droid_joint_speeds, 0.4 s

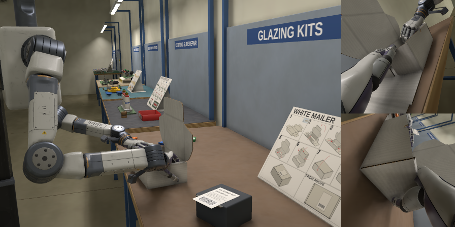R joints -16 30 7 99 88 -48 -112, 459 -299 27, 65 5 -76, 23 94 25, 14, tips 12 34 125, 21 63 125, 4 63 125, -12 62 122, -27 66 109. L joints 16 24 -47 82 106 -36 -78, 447 -31 6, 6 -59 -80, -32 75 -58, 26, tips 49 -106 74, 27 -141 100, 4 -153 102, -17 -143 99, -40 -123 86. Torso joints 846. Base. Camera -102 -1285 480, 48 86 -18, 87 -49 -3

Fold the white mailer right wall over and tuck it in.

[-0.03, 0.11, -0.06, 0.21, -0.26, 0.06, 0.34, 1.00, 0.008, 0.069, -0.038, -0.003, -0.035, -0.012, 0.000, -0.019, -0.008, -0.001, -0.009, -0.004, 0.000, 0.000, 0.000, -0.01, 0.01, 0.01, 0.02, 0.01, 0.00, -0.01, 0.71, 0.000, 0.000, 0.000, 0.000, 0.000, 0.000, 0.000, 0.000, 0.000, 0.000, -0.002, 0.000, 0.000, 0.000, 0.000, 0.001, 0.000, 0.000, 0.000]
